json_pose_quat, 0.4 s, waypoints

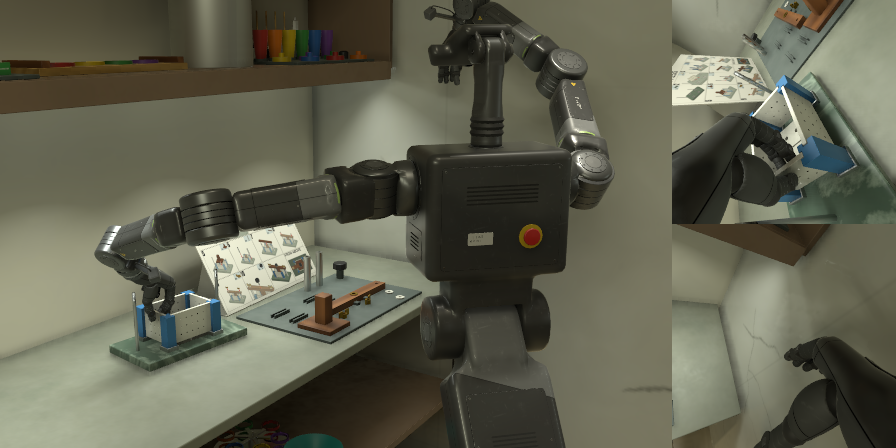R 565 -114 1408, 0 0 -100, 100 0 0, 96, tips 15 -12 123, 21 106 124, 4 106 125, -13 107 122, -28 104 102. L 254 670 915, 21 12 -97, -65 76 -4, 6, tips 15 -36 125, 25 -56 125, 7 -58 125, -10 -43 56, -22 -42 51. Base. Camera -1399 559 1515, 96 -18 -24, -18 -98 -1
{"right": {"position": [0.565, -0.114, 1.408], "rotation": [0.001, -0.707, -0.708, 0.000], "gripper": 0.096, "thumb": [0.015, -0.012, 0.123], "index": [0.021, 0.106, 0.124], "middle": [0.004, 0.106, 0.125], "ring": [-0.013, 0.107, 0.122], "little": [-0.028, 0.104, 0.102]}, "left": {"position": [0.254, 0.670, 0.915], "rotation": [0.119, -0.349, 0.929, 0.021], "gripper": 0.006, "thumb": [0.015, -0.036, 0.125], "index": [0.025, -0.056, 0.125], "middle": [0.007, -0.058, 0.125], "ring": [-0.010, -0.043, 0.056], "little": [-0.022, -0.042, 0.051]}, "base": [0.000, 0.000, 0.000]}

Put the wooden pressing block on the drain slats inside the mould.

{"left": {"position": [0.254, 0.670, 0.928], "gripper": 0.015, "thumb": [0.015, -0.032, 0.125], "index": [0.024, -0.062, 0.126], "middle": [0.007, -0.062, 0.125], "ring": [-0.010, -0.040, 0.064], "little": [-0.022, -0.040, 0.057]}}
